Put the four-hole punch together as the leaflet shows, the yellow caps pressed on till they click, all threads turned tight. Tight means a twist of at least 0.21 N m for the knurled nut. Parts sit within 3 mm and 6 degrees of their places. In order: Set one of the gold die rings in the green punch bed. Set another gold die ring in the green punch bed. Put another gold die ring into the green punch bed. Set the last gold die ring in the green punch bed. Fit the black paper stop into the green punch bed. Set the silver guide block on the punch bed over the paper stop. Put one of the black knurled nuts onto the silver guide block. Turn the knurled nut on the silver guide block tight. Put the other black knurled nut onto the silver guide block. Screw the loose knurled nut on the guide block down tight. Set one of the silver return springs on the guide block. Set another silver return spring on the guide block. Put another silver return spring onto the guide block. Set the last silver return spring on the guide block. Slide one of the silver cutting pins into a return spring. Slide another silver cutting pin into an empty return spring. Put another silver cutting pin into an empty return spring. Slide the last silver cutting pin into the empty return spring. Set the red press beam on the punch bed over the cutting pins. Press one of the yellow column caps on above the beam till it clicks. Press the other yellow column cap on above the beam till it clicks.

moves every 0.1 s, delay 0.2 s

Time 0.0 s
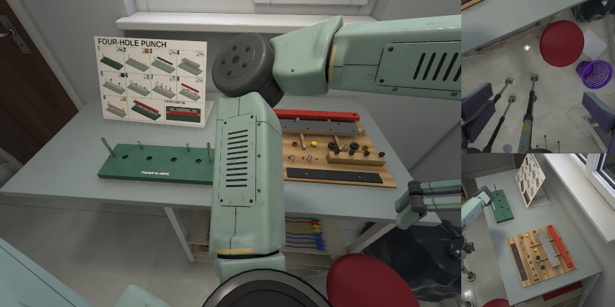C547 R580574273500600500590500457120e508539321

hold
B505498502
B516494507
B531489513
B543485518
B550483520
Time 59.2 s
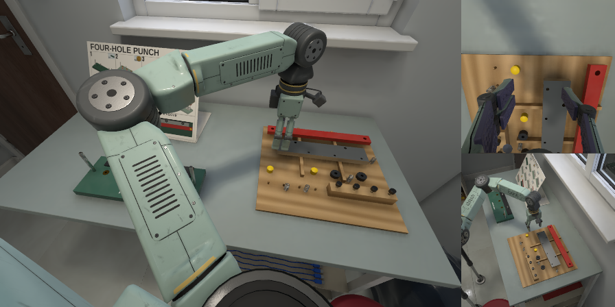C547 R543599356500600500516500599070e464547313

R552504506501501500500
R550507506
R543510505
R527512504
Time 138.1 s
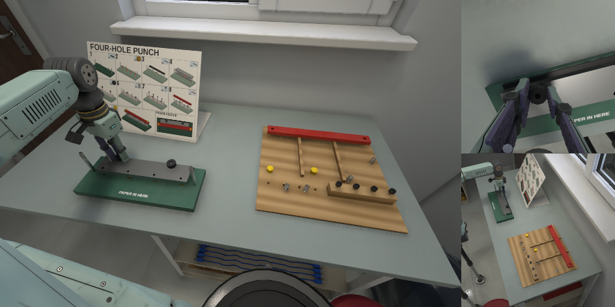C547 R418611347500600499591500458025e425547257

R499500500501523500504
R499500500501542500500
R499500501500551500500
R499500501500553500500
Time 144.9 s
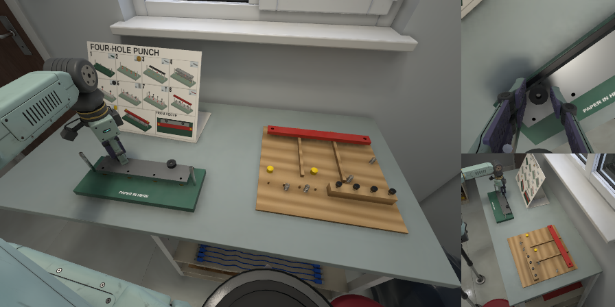C547 R417611347500600500581500442036e425548257

hold
R500500500500500500485
hold
hold
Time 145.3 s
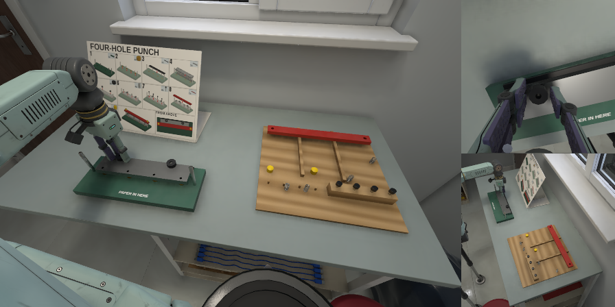C547 R417611347500600500591500458036e425547257

hold
hold
hold
R499500500500500500493
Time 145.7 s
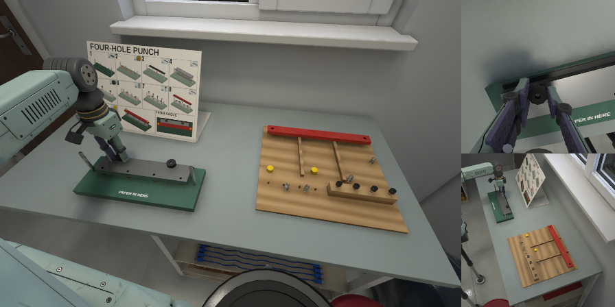C547 R418611347500600500591500458025e425547257

R499500500500500500504
R499500500500504500500
R499500500500523500500
R499500500500543500500
R499500500500551500500
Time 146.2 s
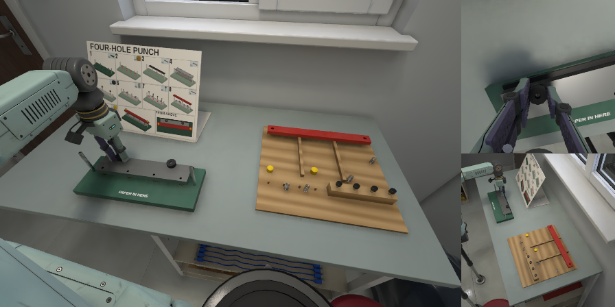C547 R418611347500600500588500452025e425548257

R499500500500554500500e495514500
R499500501500554500500
R499500501500553500500
R500500501500554500500
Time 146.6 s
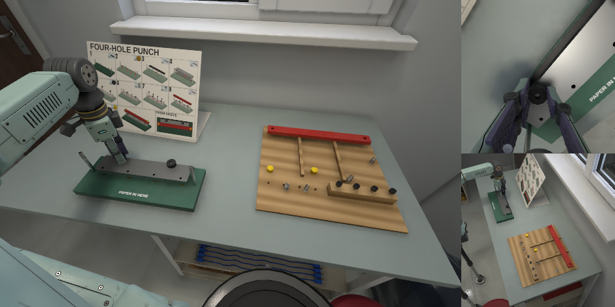C547 R418611347500600499529500404025e423553257

R500500501500554500500
R500500501500554500500
R500500501500553500500
R500500501500554500500
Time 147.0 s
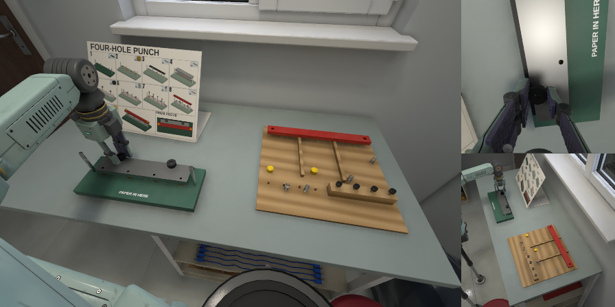C547 R418611347500600500452499412025e422557257

R500500501500555500500
R500500501500554500500
R500500501500554500500
R500500501500554500500
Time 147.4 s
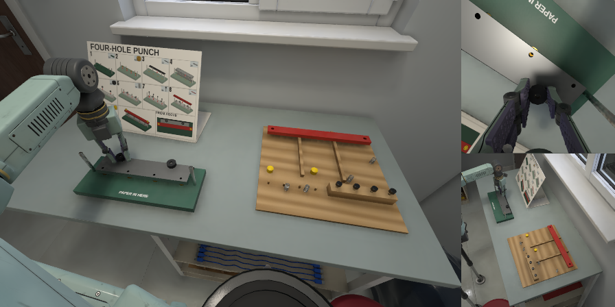C547 R417611347500600500403500474025e421560257

R500500500500554500500
R501500500500554500500
R501500500499554500500
R500500500499553500500
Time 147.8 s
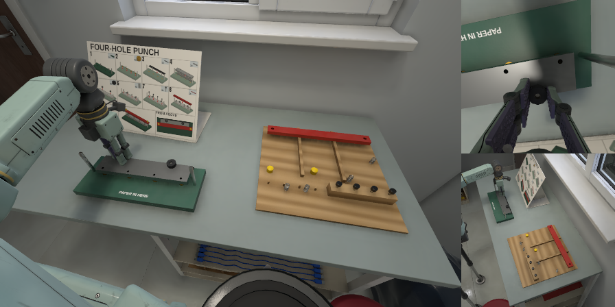C547 R417611347500600500415499553025e420563257

R500500500499553500500
R500500500499553500500
R500500500499553500500
R500500500499554500500
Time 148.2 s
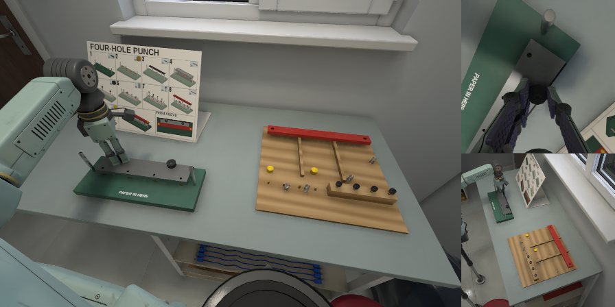C547 R417611347500600500489500599025e420565258

R500500500499552500500
R500500500500552500500
R500500500500553500500
R500500500500553500500
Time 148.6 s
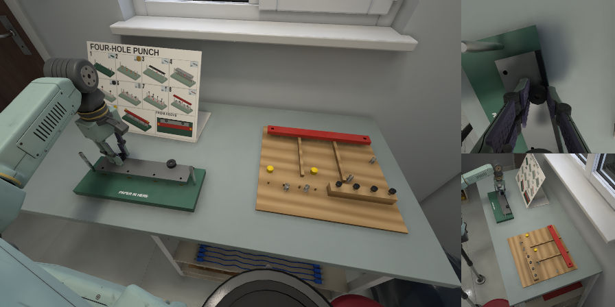C547 R418612347500600500557500582025e420567258

R500500500500550500500
R499500500500532500500
R499500500500511500500
hold
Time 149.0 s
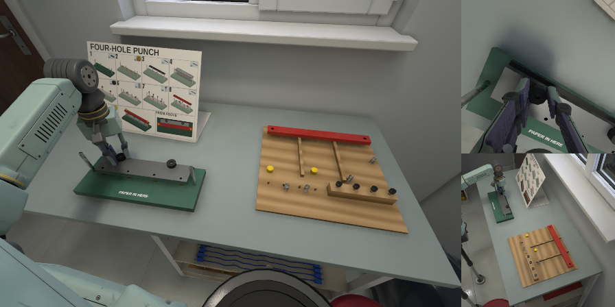C547 R418612347500600500597500523025e420568258

hold
R499500500500499500511
hold
hold
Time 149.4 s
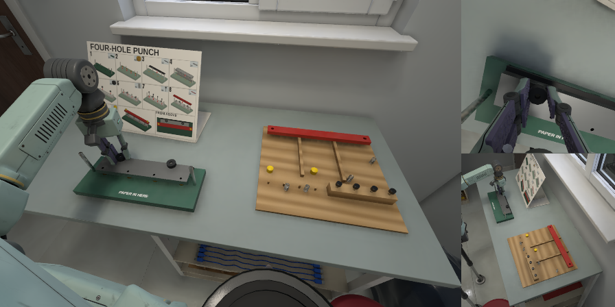C547 R418612347500600500598500518025e420568258

hold
R501500500500496500500
R500500500500478500500
R500500500500458500500e501491499
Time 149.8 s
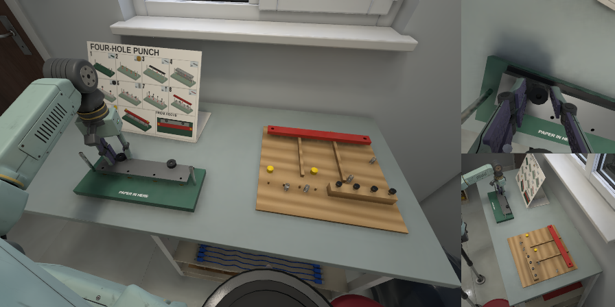C547 R417612347500600500598500520036e420568258

R500500500500448500500e502484498
R500500500500446500500
R500500500500447500500
R500500500500446500500
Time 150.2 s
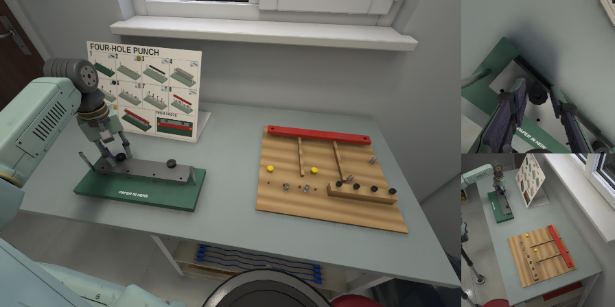C547 R417611347500600500561500579036e420563258

R500500500500448500500
R500500500500447500500
R500500500501447500500
R500500500501446500500
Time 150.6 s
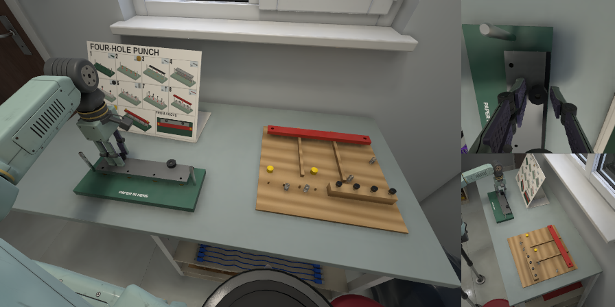C547 R417612347500600499495501600036e421561258

R500500499500447500500
R500500500500446500500
R500499500500447500500
R500499500500447500500e501496500
